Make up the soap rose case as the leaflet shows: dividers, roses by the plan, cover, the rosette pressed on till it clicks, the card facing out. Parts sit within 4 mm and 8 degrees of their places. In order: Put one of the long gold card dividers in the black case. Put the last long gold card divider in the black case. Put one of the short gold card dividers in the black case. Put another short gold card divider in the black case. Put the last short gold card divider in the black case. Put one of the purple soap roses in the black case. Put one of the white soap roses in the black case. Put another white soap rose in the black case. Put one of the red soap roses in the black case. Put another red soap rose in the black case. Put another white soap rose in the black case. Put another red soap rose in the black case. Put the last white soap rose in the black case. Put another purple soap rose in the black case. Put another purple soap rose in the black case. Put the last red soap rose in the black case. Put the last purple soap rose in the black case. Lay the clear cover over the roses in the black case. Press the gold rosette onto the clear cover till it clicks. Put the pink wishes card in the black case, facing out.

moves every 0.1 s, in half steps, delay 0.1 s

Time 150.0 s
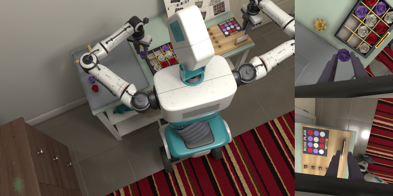C566 R609834495500600500539500408022e650769432 L461829465500600499593500463040e407763414

L571518562e568500560
L562522555
L542524539
L522524521
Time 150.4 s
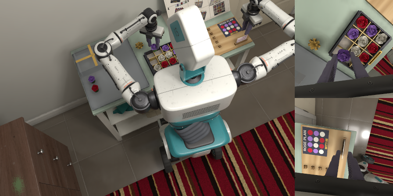C566 R609834495500600500539500408022e650769432 L478833480500600499593500462040e424765429

L507516509
L502506502
hold
hold
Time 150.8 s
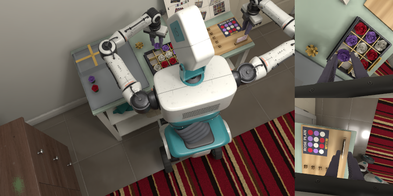C566 R609834495500600500539500408022e650769432 L480836481500600500593500462040e425766430

L498514500500498500500
L498528498
L500540498
L500544500
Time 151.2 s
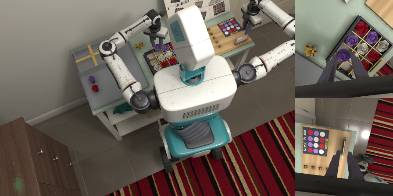C566 R609834495499600500539500408022e650769432 L480840481500600500593500463040e425767430

L500544500
L500540500
L500530500
L500518500
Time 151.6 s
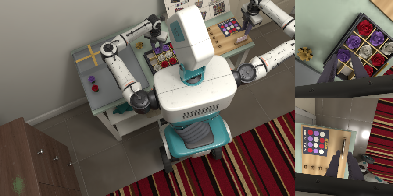C566 R609834495499600500539500408022e650769432 L480849481500600500593500463040e425772431

L500508500
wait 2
L500500500500500500514
L500500500500500500506
hold
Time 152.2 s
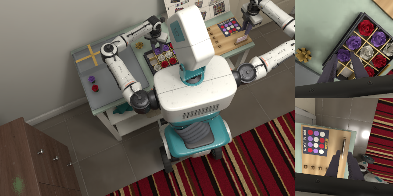C566 R609834495499600500539500408022e650769432 L480851481500600500593500463040e425774431

hold
L500490500
L500472500e498478498
L487454492
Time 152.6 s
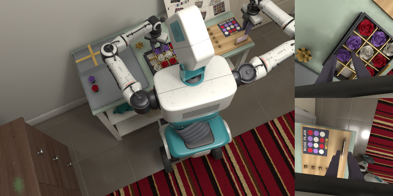C566 R609834495500600500539500408022e650769432 L480849481500600500593500463046e425772431

L464442478
L442448463500500500510
L423468453
L412486446
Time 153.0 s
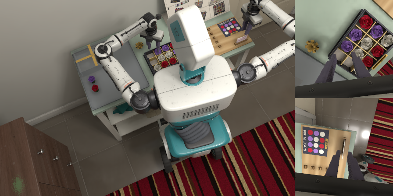C566 R609834495499600500539500408022e650769432 L471838475500600501593500463046e413767422

L410494444e432494426
L410498444
L410500444
L408502443
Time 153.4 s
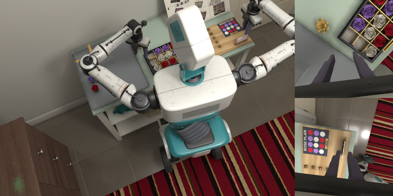C566 R609834495499600500539500408022e650769432 L451837463500600501593500463056e399767404

L408502443
L410500444
L410500444
L410500444e478506411
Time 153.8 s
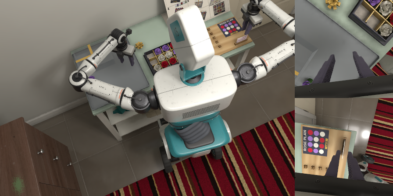C566 R609834495499600500539500408022e650769432 L433837453500600501593500463056e392769389

L410502444e485504416
L410502444
L408504443
L408506445
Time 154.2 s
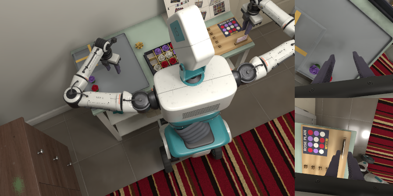C566 R609834495499600500539500408022e650769432 L411838439501600501593500463056e388772364

L410510446
L414516446
L419520449
L436524461
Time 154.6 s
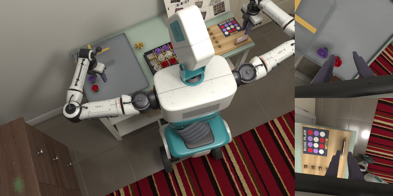C566 R609834495499600500539500408022e650769432 L393840428501600500593500463056e389774353

L461528475
L481522490
L492510497
hold
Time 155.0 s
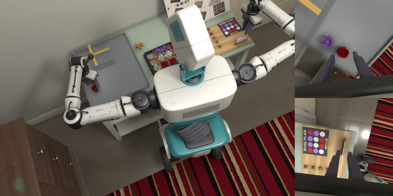C566 R609834495499600500539500408022e650769432 L383845422500600500593500463056e390775347

hold
L502516500
L500530502
L500536502
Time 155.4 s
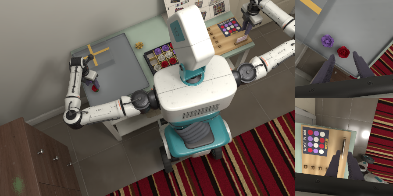C566 R609834495499600500539500408022e650769432 L383847422500600500593500463056e390775347

L500532502
L500518500
hold
hold
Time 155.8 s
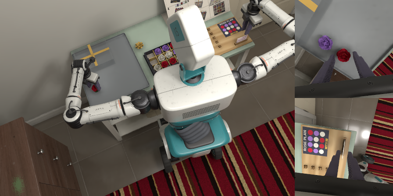C566 R609834495500600500539500408022e650769432 L383853423500600500593500463056e389775348

L500500500500500500480
hold
hold
hold
hold
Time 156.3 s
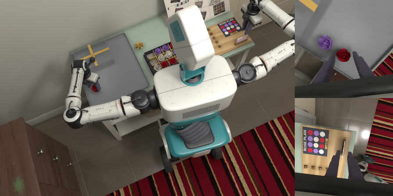C566 R609834495499600500539500408022e650769432 L383853423500600500593500463051e389775348

hold
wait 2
L500482500
L502462502
L513444508
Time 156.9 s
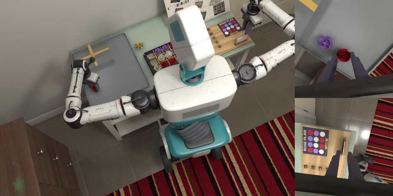C566 R609834495500600500539500408022e650769432 L383850423500600500593500463040e389775348

L528436517
L551442534
L573454546498500500500
L586468554
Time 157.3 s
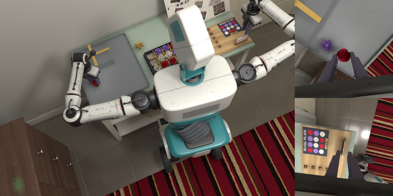C566 R609834495500600500539500408022e650769432 L392838428500600500593500463040e388773355

Re498500500 L590478556e496480574
L592486559
L590490560
L592498559
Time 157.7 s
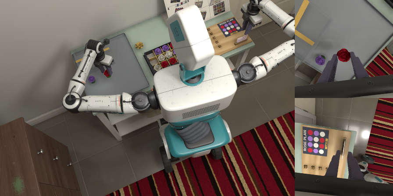C566 R609834495500600500539500408022e650769432 L409833439499600500593501463040e388770367

L592498559
L592498559e522484589
L592500559e528482588
L592502559e536484589
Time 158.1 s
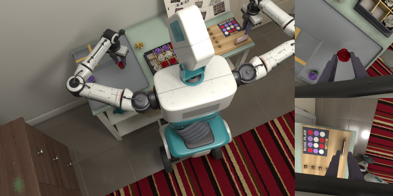C566 R609834495500600500539500408022e650769432 L429833451499600499593500463040e391767387

L590502558
L590502558
L592504557
L588508556
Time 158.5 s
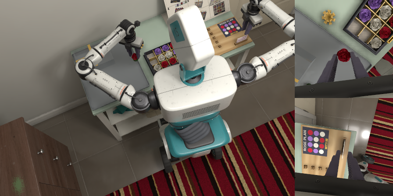C566 R609834495500600500539500408022e650769432 L449833464500600499593500463040e401765407

L579510551
L558512537
L536512522e527498525
L515508512
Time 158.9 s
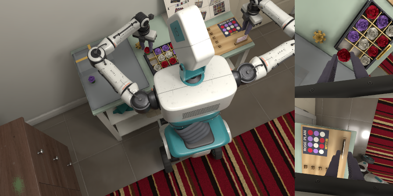C566 R609834495500600500539500408022e650769432 L466835475500600499593500463040e413766422

L504502504
hold
hold
L500514498
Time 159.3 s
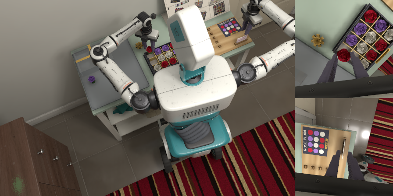C566 R609834495500600500539500408022e650769432 L468836476500600500593500463040e415765423

L498530498
L498540500
L500544500
L500546500
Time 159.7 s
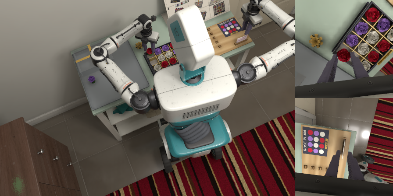C566 R609834495499600500539500408022e650769432 L468842476500600500593500463040e415768423

L500540500
L500528500
L500518500
hold
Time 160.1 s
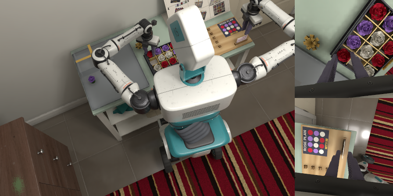C566 R609834495500600500539500408022e650769432 L468850476500600500593500463040e415773424

hold
L500502500500500500515
L500502500500500500506
hold
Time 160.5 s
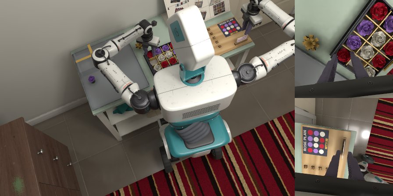C566 R609834495499600500539500408022e650769432 L468851476500600500593500463043e415773423

hold
hold
hold
L500498500
L500482500
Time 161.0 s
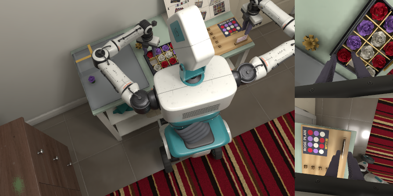C566 R609834495499600500539500408022e650769432 L468851476500600500593500463046e415773424

L496464498
L475448489e482470482
L452442480500500500510
L427456472
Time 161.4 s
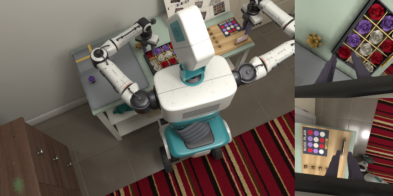C566 R609834495499600500539500408022e650769432 L466844475500600500593500463046e413769422

L411476464
L404490459
L404498459e454500430
L404500461e458498427
